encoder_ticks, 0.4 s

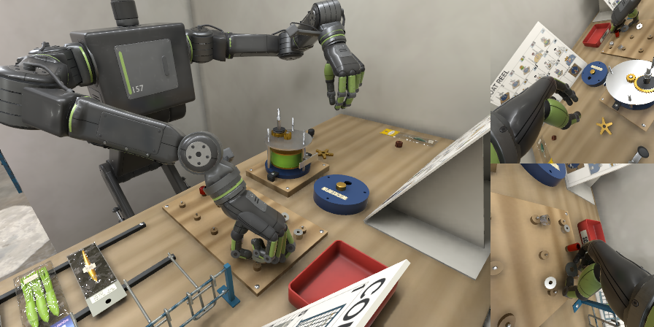R joints 92 21 -113 66 -102 40 -168, 659 -111 8, 13 -26 -96, 77 63 -7, 17, tips 17 23 107, 17 68 108, 6 43 74, -10 40 66, -21 39 59. L joints 77 61 -59 98 79 -75 10, 535 291 172, 0 1 -100, -91 42 1, 20, tips 15 -29 124, 24 -64 125, 6 -64 125, -10 -40 66, -21 -39 60. Torso joints 357. Base. Camera 919 -343 408, -67 55 -49, 66 75 -7
3096,2283,767,2795,884,2500,131,17,17,23,107,17,68,108,6,43,74,-10,40,66,-21,39,59,2927,2738,1379,3167,2951,1200,2164,20,15,-29,124,24,-64,125,6,-64,125,-10,-40,66,-21,-39,60,357,0,0,2048

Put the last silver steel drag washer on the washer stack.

3095,2283,766,2795,885,2500,131,13,17,26,105,18,64,106,6,43,72,-10,40,64,-21,39,58,2927,2738,1379,3167,2951,1200,2164,20,14,-29,124,24,-64,125,6,-65,126,-10,-40,65,-21,-39,60,357,0,0,2048
